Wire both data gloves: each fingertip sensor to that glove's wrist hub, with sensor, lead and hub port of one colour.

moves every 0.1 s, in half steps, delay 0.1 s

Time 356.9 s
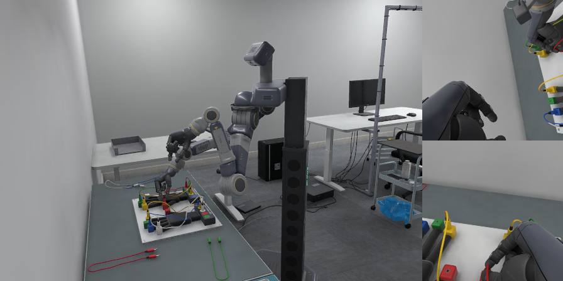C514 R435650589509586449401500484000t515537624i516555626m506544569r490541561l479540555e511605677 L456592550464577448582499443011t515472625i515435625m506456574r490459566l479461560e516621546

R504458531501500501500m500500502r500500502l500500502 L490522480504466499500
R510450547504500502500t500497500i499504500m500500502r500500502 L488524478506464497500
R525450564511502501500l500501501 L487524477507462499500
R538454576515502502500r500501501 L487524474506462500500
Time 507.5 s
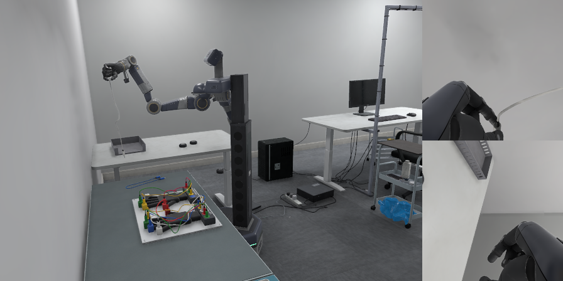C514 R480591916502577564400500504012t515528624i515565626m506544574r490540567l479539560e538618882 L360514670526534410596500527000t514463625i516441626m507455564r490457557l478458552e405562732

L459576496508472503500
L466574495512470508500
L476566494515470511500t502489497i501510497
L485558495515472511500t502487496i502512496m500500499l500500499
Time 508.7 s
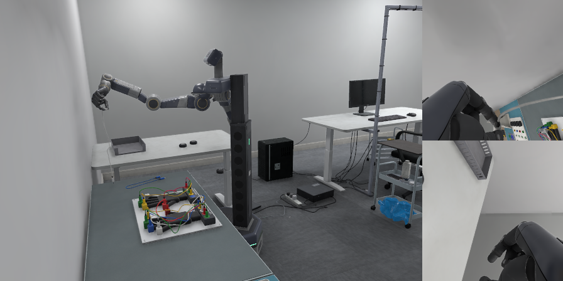C514 R479591916502577564400500504012t515528624i515565626m506544574r490540567l479539560e538618882 L350553668559560446567500574000t514463625i516441626m507455563r490457556l478458551e405555728

L521530481511480515500
L521532479511478515500
L524532479509476516500
L525532477509476519500
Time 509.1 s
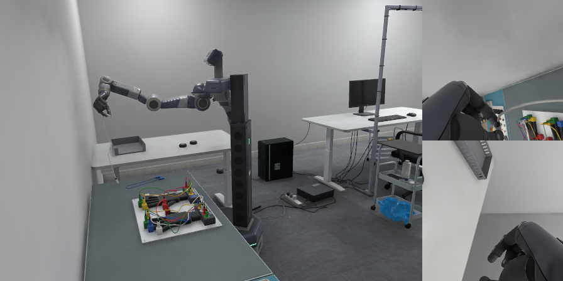C514 R479591916502577564400500504012t515528624i515565626m506544574r490540567l479539560e538618882 L354562664560571463553500585000t514463625i517441626m507455564r490457557l479458552e406555724

L527534476509474519500
L531534475510472520500
L533534473509472522500
L533534473506472522500
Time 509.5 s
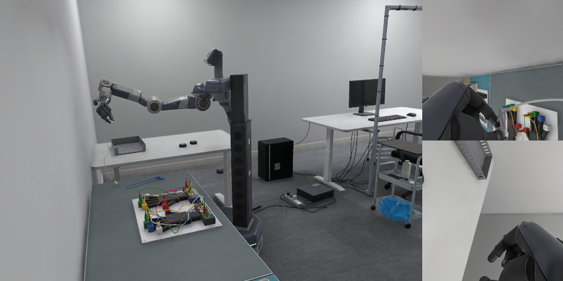C514 R479591916502577564400500504012t515528624i515565626m506544574r490540567l479539560e538618882 L359570659554582480534500594000t514463625i517441626m507455564r490457557l479458552e407559720

L533534473504472523500
L534532472504472523500
L534532475504474523500e507536493
L534532475502474523500e507538496
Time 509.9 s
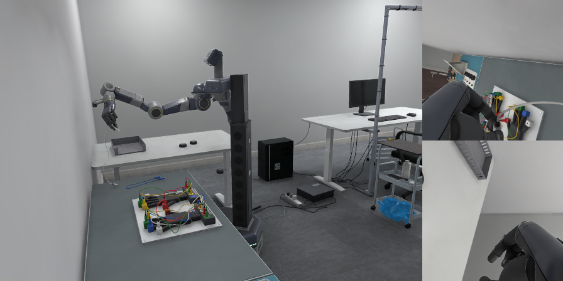C514 R479591916502577564400500504012t515528624i515565626m506544574r490540567l479539560e538618882 L365578653542591495513500599000t514463625i517441626m507455564r490457557l479458552e409567716

L534532475499472523500e507538496
L534532475499472523500
L534532475497472524500
L535534476496472522500
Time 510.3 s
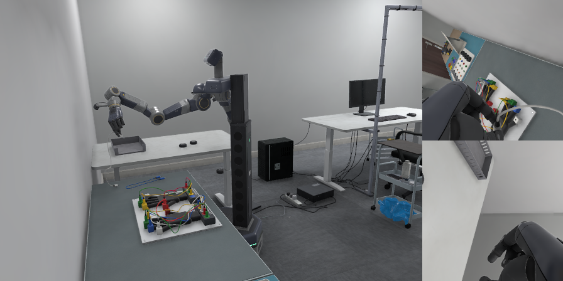C514 R479591916502577564400500504012t515528624i515565626m506544574r490540567l479539560e538618882 L371585649527596501495500600000t514463625i517441626m507455564r490457557l479458552e410575715

L537534475496472522500
L537534475494474524500
L535534476492474524500
L535536476490472522500
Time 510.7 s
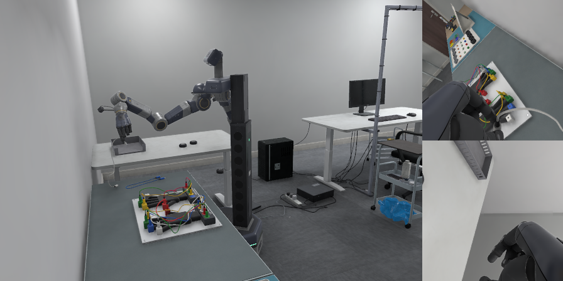C514 R479591916502577564400500504012t515528624i515565626m506544574r490540567l479539560e538618882 L378594642506600502471500596000t514463625i517441626m507455564r490457557l479458552e413585715

L535536476492472521500
L538536477489472521500
L540538475486472520500
L538540474488474519500
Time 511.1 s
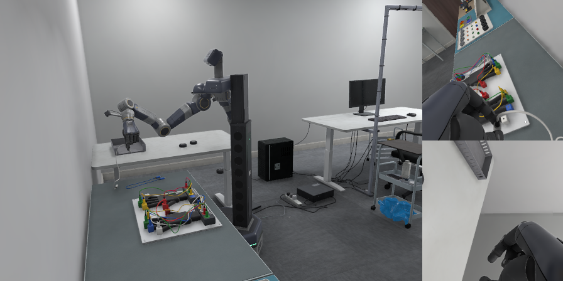C514 R479591916502577564400500504012t515528624i515565626m506544574r490540567l479539560e538618882 L385603637490599494451500587000t514463625i517441626m507455564r490457557l479458552e417594716

L538540474488474519500i500508498r499500501
L541542474485472519500
L541544471483472517500
L543546470483474517500
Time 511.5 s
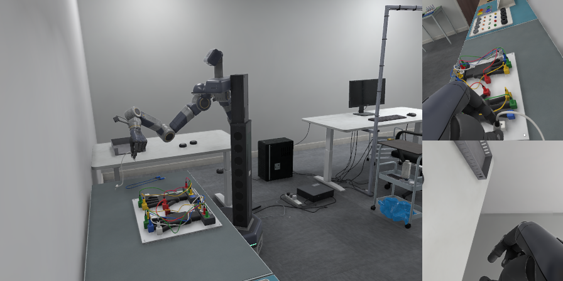C514 R479591916502577564400500504012t515528624i515565626m506544574r490540567l479539560e538618882 L393612630477595480434500575000t514463625i516441626m507455564r490457557l479458552e423604718

L544552468481474517500
L544558468481472515500
L546568467482474513500
L544578468484478512500
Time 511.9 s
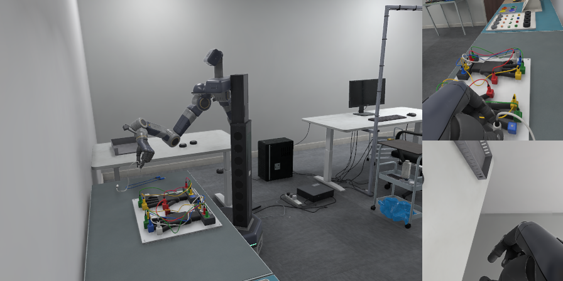C514 R479591916502577564400500504012t515528624i515565626m506544574r490540567l479539560e538618882 L401622623472589464422500562000t514463625i515441626m507455564r490457558l478458552e430612720

L529582479490486507500
L515580489494494503500
L507566496499498501500
L503546500
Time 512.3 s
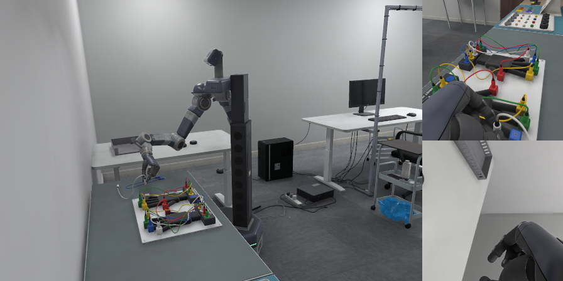C514 R479591916502577564400500504012t515528624i515565626m506544574r490540567l479539560e538618882 L408641617472583452414500551000t514463625i515441626m507455564r490457558l478458552e437619722

L501522501i502509497
hold
hold
hold
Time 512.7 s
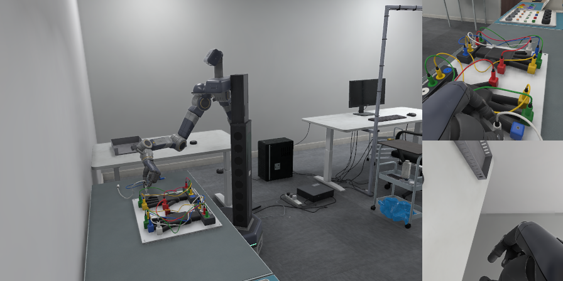C514 R479591916502577564400500504012t515528624i515565626m506544574r490540567l479539560e538618882 L409648617472583452414500550000t514463625i516441626m507455564r490457558l478458552e438620723

hold
hold
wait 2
L500502503497500497500
L498508504495500494500
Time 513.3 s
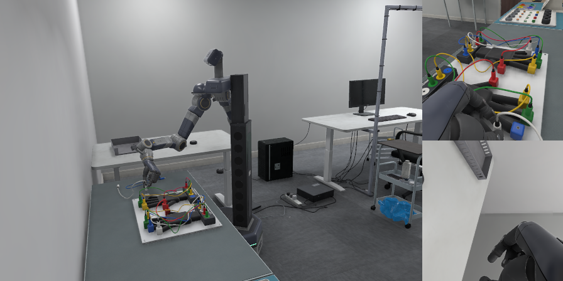C514 R479591916502577564400500504012t515528624i515565626m506544574r490540567l479539560e538618882 L409648617472583452414500550000t514463625i516441626m507455564r490457558l478458552e438620723

L500508503495500494500
L501504501496500496500
hold
hold
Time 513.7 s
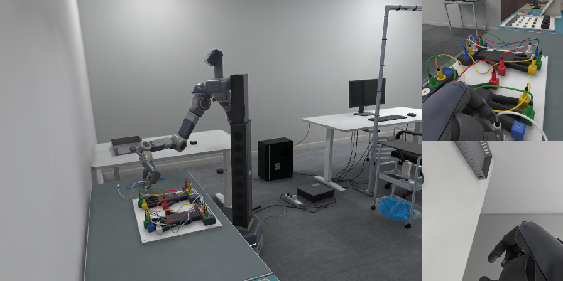C514 R479591916502577564400500504012t515528624i515565626m506544574r490540567l479539560e538618882 L408649617475582449414506550000t514463625i516441626m507455564r490457558l478458552e439621723

hold
L503504500499500499500t502488496i501512496r500500499
L503508500496500498500t502487496m500500499l500500499
L503512500497500497500
L501512501r500500499
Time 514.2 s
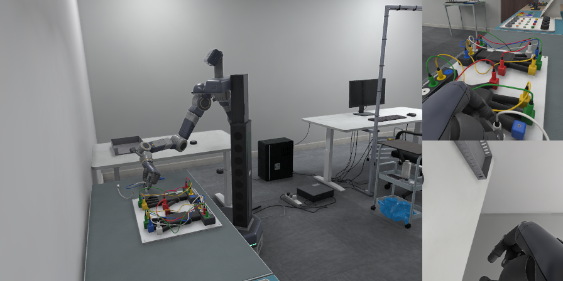C514 R479591916502577564400500504012t515528624i515565626m506544574r490540567l479539560e538618882 L409650617476582448414507550000t514463625i516441626m507455564r490457557l478458552e440621723

L504512502
L504514502t502485495i503515495m500500499
L504514502t502483494i503517494r500499499
L503512500t501481493i503520493
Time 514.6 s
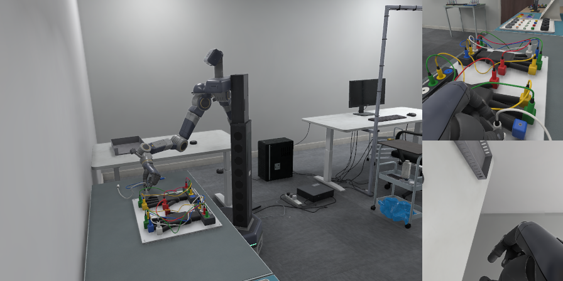C514 R480591916502577564400500504012t515528624i515565626m506544574r490540567l479539560e538618882 L409652618477581447414508550000t516462625i516441626m507455563r490457556l478458551e440621724

L501504499t501479492i503522491
L500498497t501476490i504524489
L500498497t502475489i505525489
Lt502481493i503518493
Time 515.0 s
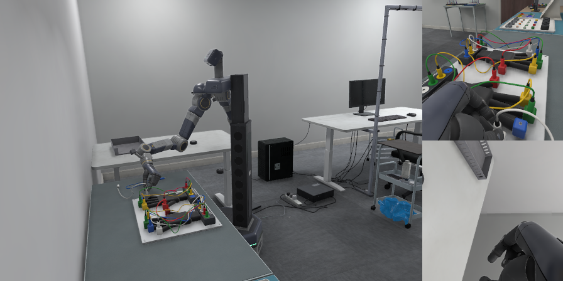C514 R479591916502577564400500504012t515528624i515565626m506544574r490540567l479539560e538618882 L409652618477582447414508550000t515462625i516442626m507455563r490457556l478458551e440621723

L503498500t501488496i501512496l500500499
hold
L501498501499500501500
Lt501491497i501508497
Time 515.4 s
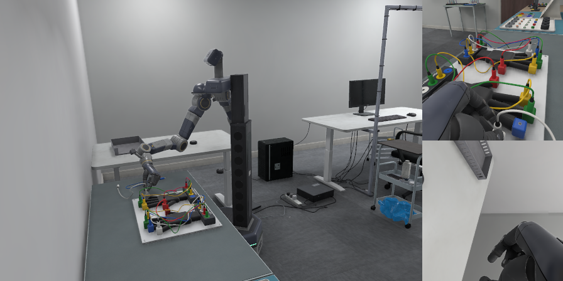C514 R479591916502577564400500504012t515528624i515565626m506544574r490540567l479539560e538618882 L409652618477582447414508550000t514463625i516441626m507455563r490457556l478458551e440621723

L501498499500500500500t500498499i500502499
L500498497501500499500t500501500i500499500
Lt500502500i500498500
L501496499503500500500t500503500i500497500
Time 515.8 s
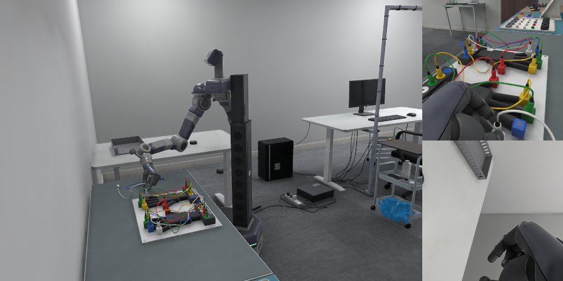C514 R479591916502577564400500504012t515528624i515565626m506544574r490540567l479539560e538618882 L408652617477582447414508550001t514464625i516440626m507455563r490457556l478458550e440621723

L503488497508500503500t501505500i500496500m500500501r500501501l500500501
L502482496511500506500i500498500m500501505r500502504l501501503
L502482496511500506500t501502500i499500500m500501504l501502506
L503488497511500503500m500501507r500502506l501501504
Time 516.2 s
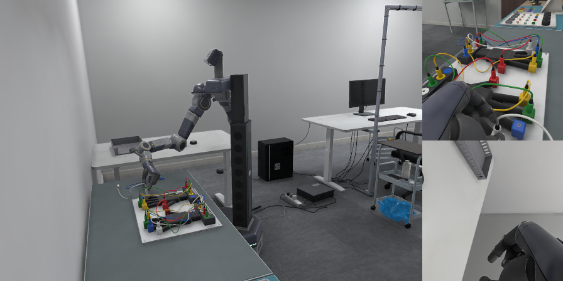C514 R479591916502577564400500504012t515528624i515565626m506544574r490540567l479539560e538618882 L408650617475584452414504551008t515468625i516436626m507456564r490458557l478459551e438620722

Lr500500504
L503502500m499499504r500500504l500500502
Lm499500502r500500502
Lm500500502r500500502
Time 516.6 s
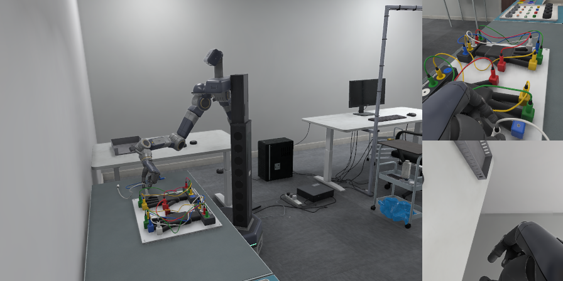C514 R479591916502577564400500504012t515528624i515565626m506544574r490540567l479539560e538618882 L408649617474586456414500551007t515469625i515437626m507456571r490459563l478460556e437618721

Lm500500502r500500502l501500502
Lm500500502
L501498499t500494500i501507500r500501501l501501502
Lm500500501r500501501
Lt500494500i501508500
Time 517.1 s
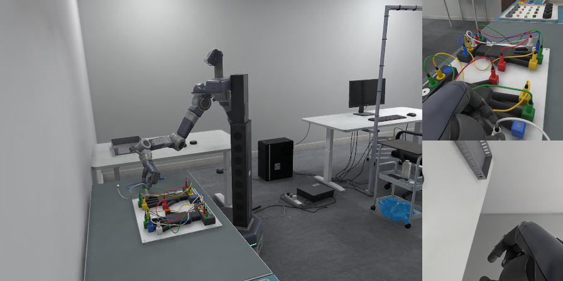C514 R479591916502577564400500504012t515528624i515565626m506544574r490540567l479539560e538618882 L408649617474586456414500551003t515466625i516440626m506457574r490460566l479461559e437618721

Lt500494499i501507499
Lt500497499i501505498
L500500500t501492497i502509496m500500498r500499498l500499499
Lt501490496i502510496m500500497r500500497l500500498
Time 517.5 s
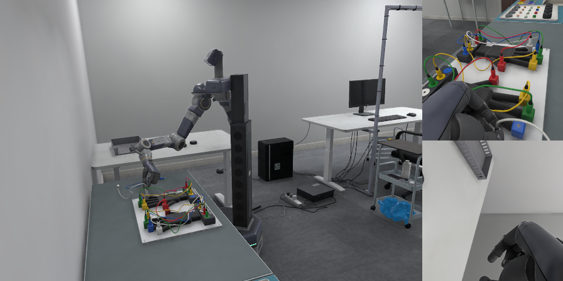C514 R479591916502577564400500504012t515528624i515565626m506544574r490540567l479539560e538618882 L408649617474586456414500551000t515463625i516445626m506456574r490460566l479461560e437618721

Lt501488496i501511496m500500497r500500497l501500497
L503500500m500500497r500500497l501500497
L504504502i502512496m500500497r500500497
L505510503m500500497r500500497l500500498
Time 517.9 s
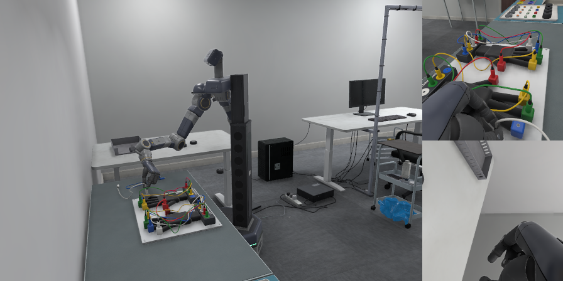C514 R479591916502577564400500504012t515528624i515565626m506544574r490540567l479539560e538618882 L408649616474586456414500551000t515462624i516445626m506456571r490460563l479461557e437618721

L505516503t501488496i502513495m500500497r500500497l500500498
L507522505503498500500t501485495i502515494m500500497l500499498
L505526503504498499500t501483494i502517493m500500497r500499497l500499498
L503528503t501481493i503519492m500500497l500499498
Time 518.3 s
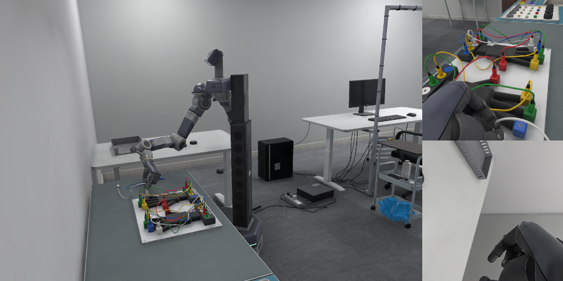C514 R480591917502577564400500504012t515528624i515565626m506544574r490540567l479539560e538618882 L409650617474585455413500550000t516462624i516446625m506456566r490460559l479460554e438619721

L504528502t501480493i504520492l500499498
L503528500t501479492i504520491m500499498r500499499
Lt500479491i501522490l500499499
Lt500477491i504523490r499499499
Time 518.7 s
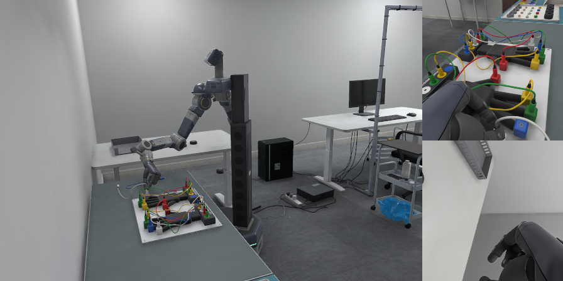C514 R480591917502577564400500504012t515528624i515565626m506544574r490540567l479539560e538618882 L409651617474585455413500550000t517462624i516447626m506456563r490459557l478459551e438619721

L503522503r499499499
hold
hold
hold
